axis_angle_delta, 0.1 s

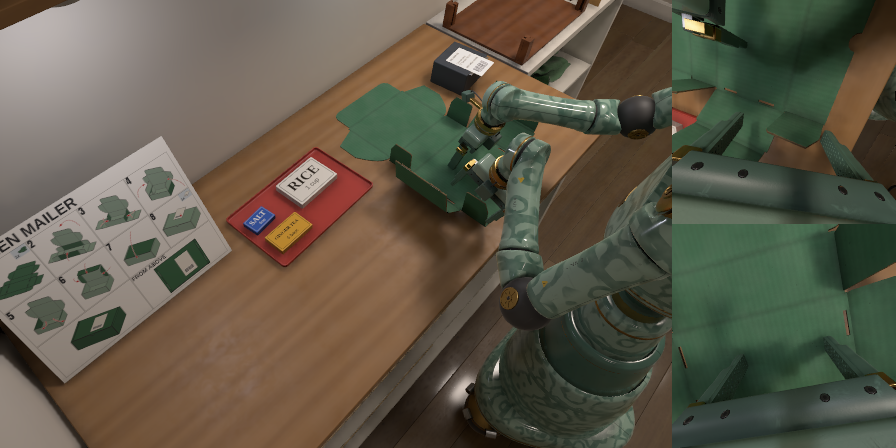R 521 -17 17, 25 0 -97, 1 -100 0, 106. L 399 135 65, 35 1 -94, -94 0 -35, 108. Base. Camera 99 878 989, 42 -41 -81, -71 -71 0

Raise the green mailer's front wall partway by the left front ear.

right position: 0.0 0.0 -0.6; rotation: -0.93 0.33 -0.15 0.6; gripper: 10.6
left position: 1.0 0.0 1.3; rotation: -0.98 -0.04 -0.20 0.2
base: 0.0 0.0 0.0
